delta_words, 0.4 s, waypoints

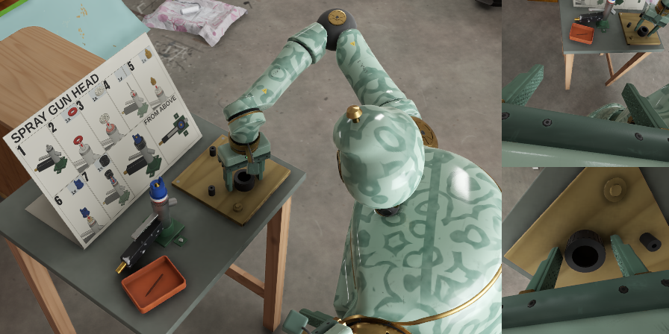R -9 1098 922, 0 100 0, -90 0 -44, 68. L 40 809 382, -47 65 60, 79 1 62, 110. Base. Camera 1125, 0 75 66, 100 -1 0

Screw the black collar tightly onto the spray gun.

R right 1 up 2 tipaway 0 close 34 L right 0 B500500500
